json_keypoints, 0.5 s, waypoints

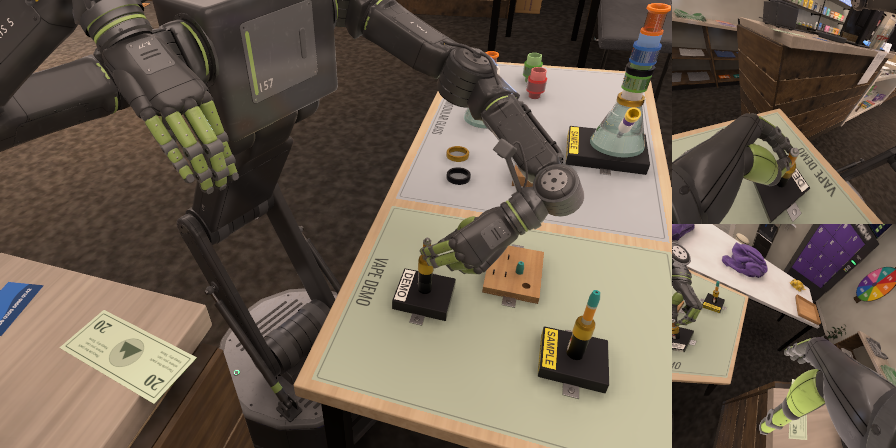R 342 -339 427, 0 0 -100, 100 0 0, 96, tips 15 -12 123, 21 106 124, 4 106 125, -13 107 122, -28 104 102. L 462 -18 127, -73 -10 -67, -13 99 -1, 0, tips 12 -41 122, 23 -57 126, 7 -54 125, -10 -43 56, -22 -42 50. Base. Camera 838 -587 738, -57 53 -63, 72 69 -7
{"right": {"points": [342.0, -338.9, 547.4, 283.6, -338.6, 427.6, 399.6, -338.6, 427.2], "thumb": [14.9, -12.0, 123.1], "index": [21.1, 105.6, 124.2], "middle": [3.9, 106.3, 125.3], "ring": [-12.5, 106.7, 121.6], "little": [-28.1, 104.4, 102.2]}, "left": {"points": [549.8, -5.9, 208.2, 460.6, -8.3, 127.3, 463.2, -28.2, 127.6], "thumb": [12.2, -40.8, 122.0], "index": [23.1, -57.5, 125.6], "middle": [7.2, -53.5, 124.6], "ring": [-10.5, -42.5, 55.7], "little": [-21.9, -41.6, 50.5]}, "base": [0.0, 0.0, 0.000]}

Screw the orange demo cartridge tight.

{"right": {"points": [340.1, -338.4, 548.1, 281.8, -338.1, 428.2, 397.8, -338.1, 427.9]}, "left": {"points": [544.9, -5.6, 207.1, 453.9, 4.9, 126.4, 459.5, -39.4, 126.7], "thumb": [15.3, -27.1, 124.2], "index": [22.9, -66.3, 125.6], "middle": [7.1, -65.9, 125.4], "ring": [-9.9, -39.9, 62.3], "little": [-21.0, -39.3, 56.7]}, "base": [-0.1, 0.1, 0.000]}
